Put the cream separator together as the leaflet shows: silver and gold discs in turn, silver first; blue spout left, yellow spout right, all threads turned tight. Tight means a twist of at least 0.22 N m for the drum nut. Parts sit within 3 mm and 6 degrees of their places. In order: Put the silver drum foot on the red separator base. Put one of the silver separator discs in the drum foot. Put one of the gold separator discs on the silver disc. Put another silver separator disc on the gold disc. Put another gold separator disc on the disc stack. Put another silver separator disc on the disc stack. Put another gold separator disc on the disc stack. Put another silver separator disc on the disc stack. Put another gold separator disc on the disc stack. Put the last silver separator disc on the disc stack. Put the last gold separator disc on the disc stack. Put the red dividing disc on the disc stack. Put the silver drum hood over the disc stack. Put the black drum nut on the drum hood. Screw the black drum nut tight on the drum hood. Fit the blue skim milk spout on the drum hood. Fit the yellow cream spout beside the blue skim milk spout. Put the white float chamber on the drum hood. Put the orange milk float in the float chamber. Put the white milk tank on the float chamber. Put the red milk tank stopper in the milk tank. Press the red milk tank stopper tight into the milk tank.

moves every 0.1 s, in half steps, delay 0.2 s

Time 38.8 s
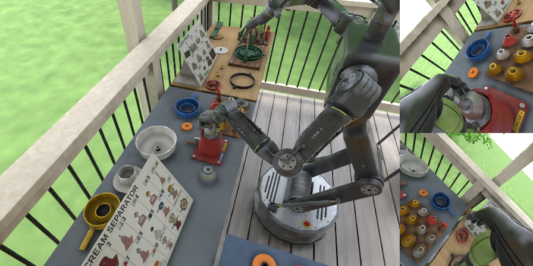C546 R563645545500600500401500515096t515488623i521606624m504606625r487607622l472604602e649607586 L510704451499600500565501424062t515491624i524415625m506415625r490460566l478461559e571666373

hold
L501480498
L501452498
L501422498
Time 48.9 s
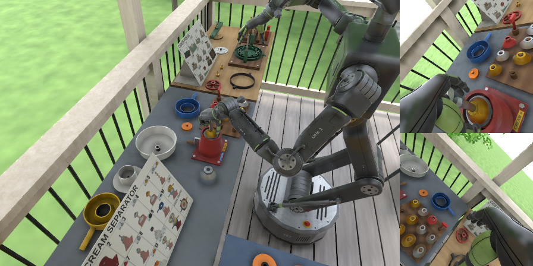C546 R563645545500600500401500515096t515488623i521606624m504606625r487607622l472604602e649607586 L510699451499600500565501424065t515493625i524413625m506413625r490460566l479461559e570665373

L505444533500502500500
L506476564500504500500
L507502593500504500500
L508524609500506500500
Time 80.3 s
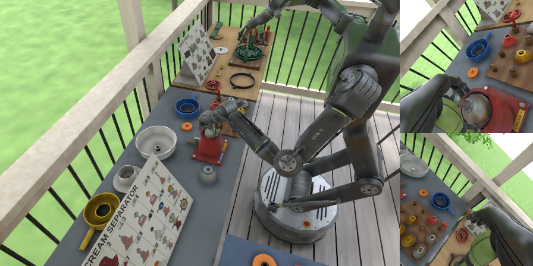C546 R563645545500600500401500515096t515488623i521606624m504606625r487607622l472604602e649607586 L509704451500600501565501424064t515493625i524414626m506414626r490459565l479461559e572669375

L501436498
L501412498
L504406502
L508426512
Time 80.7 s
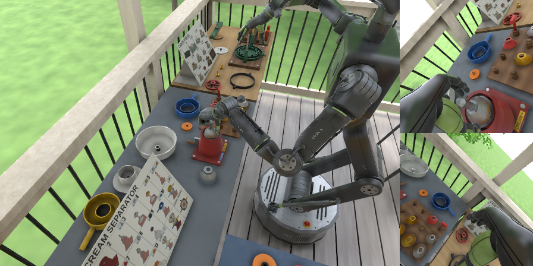C546 R563645545500600500401500515096t515488623i521606624m504606625r487607622l472604602e649607586 L510697451499600501565501424065t515493625i524413626m506413626r490459566l479461559e571667374

L512458527500502500500
L522496554500506500500
L530526575500508500500
L536550586500510500500
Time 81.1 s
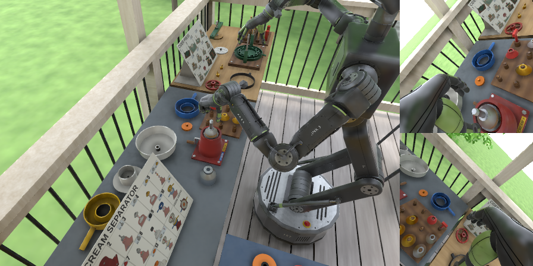C546 R563645545500600500401500515096t515488623i521606624m504606625r487607622l472604602e649607586 L511682454499600501565501424065t515493625i524413626m506413626r490459566l479461559e566662377

L539562590500512500500
L539570590500514500500
L538572587502516501500
L537576584502516501500
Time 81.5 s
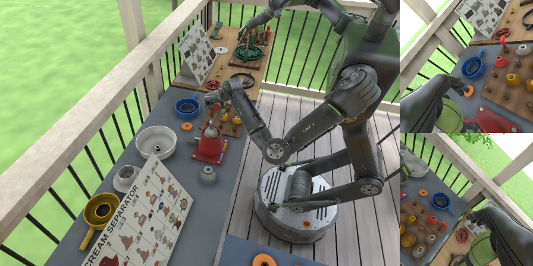C546 R563645545500600500401500515096t515488623i521606624m504606625r487607622l472604602e649607586 L518692471500600500559500419065t515493625i524413626m506413626r490459566l479461559e565668388

L535576584501514503500
L533576583501512503500
L533574578502510501500
L528560561502508501500
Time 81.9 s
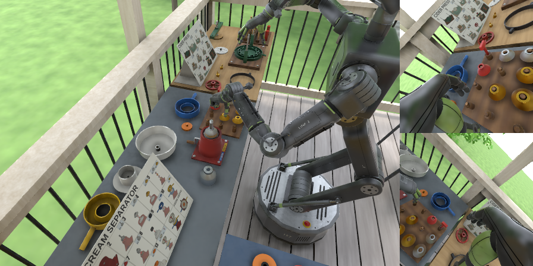C546 R563645545500600500401500515096t515488623i521606624m504606625r487607622l472604602e649607586 L525709490500600501549501413065t515493625i524413626m506413626r490459566l479461559e568675402

L520544544
L510522522
hold
L500498496500500500500
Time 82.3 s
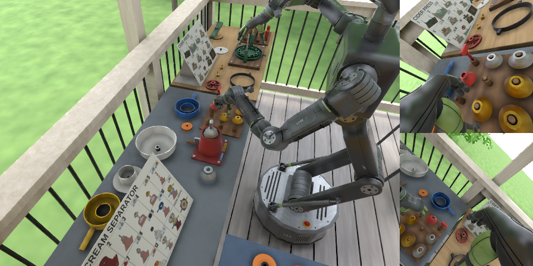C546 R563645546500600500401500515096t515488623i521606624m504606625r487607622l472604602e649607586 L531723505500600501544501410065t515493625i524413626m506413626r490459566l479461559e572679413

hold
L501500498
L500514496500502500500
L501532494
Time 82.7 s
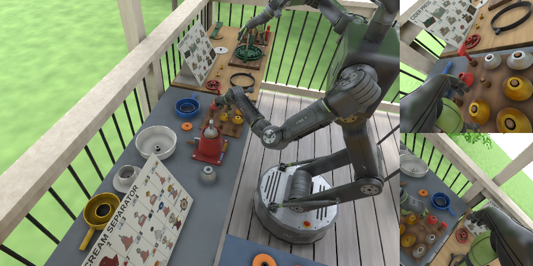C546 R563645545500600500401500515096t515488623i521606624m504606625r487607622l472604602e649607586 L531724505500600501544501410065t515493625i524413626m506413626r490459566l479461559e572680414

L501540494
L502536496
L501526498
L501514498
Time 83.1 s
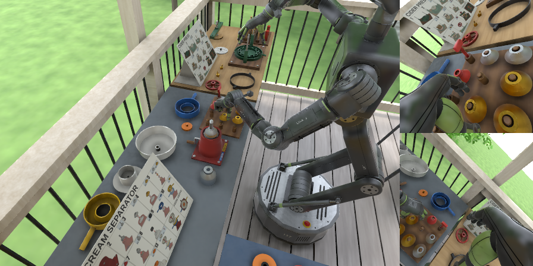C546 R563645545500600500401500515096t515488623i521606624m504606625r487607622l472604602e649607586 L531730505500600501543501410065t515493625i524413626m506413626r490459566l479461559e573681414

L501504498
hold
hold
hold
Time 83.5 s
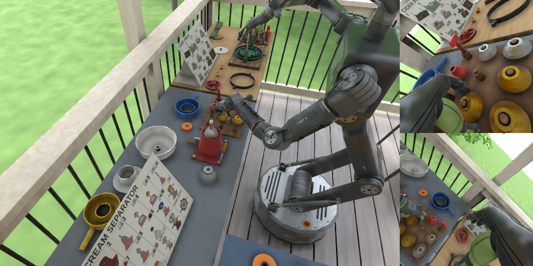C546 R563645545500600500401500515096t515488623i521606624m504606625r487607622l472604602e649607586 L531734505500600501543501410065t515493625i524413626m506413626r490459566l479461559e574682415

hold
L500498496
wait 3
L503496499
L502496501t500495500i500504500m500505500
L502498501
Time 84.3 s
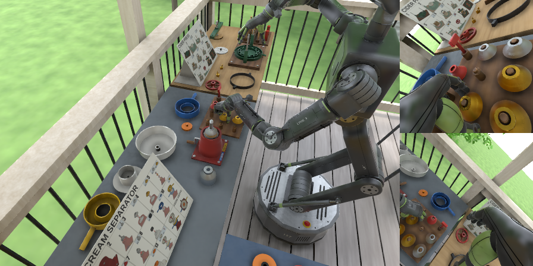C546 R563645545500600500401500515096t515488623i521606624m504606625r487607622l472604602e649607586 L531734505500600501543501410065t515493625i524413626m506413626r490459566l479461559e574682415

Lm500505500
Lt500496500i500504500m500504500
Lt500499500i500500499m500501500
hold
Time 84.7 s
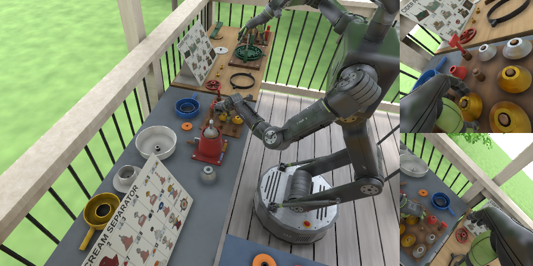C546 R563645545500600500401500515096t515488623i521606624m504606625r487607622l472604602e649607586 L531734505500600501543501410056t515489625i524417626m506418626r490459566l479461559e574682415

Li500499500r500500499l500500499
Li500501500m500501499
hold
hold
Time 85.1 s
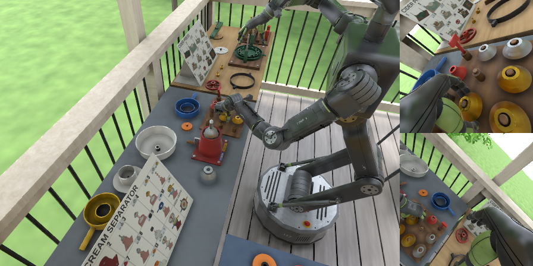C546 R563645545500600500401500515096t515488623i521606624m504606625r487607622l472604602e649607586 L531734505500600501543501410056t515489625i524417625m506418626r490459565l479461559e574682415

L501482498m500501500
L501466498
L501454498
L500444496
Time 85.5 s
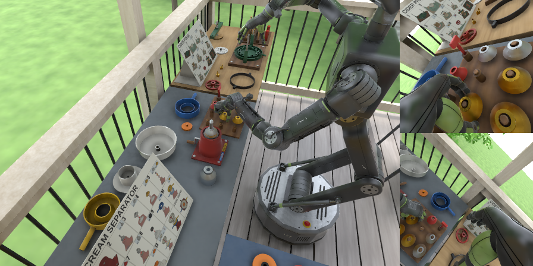C546 R563645545500600500401500515096t515488623i521606624m504606625r487607622l472604602e649607586 L531732505500600501543501410055t515489625i524418625m506419625r490459565l479461558e574681415

L497422483500498500500e475480482
L491400467500494500500
L482390448500490500500
L475390429501486498500
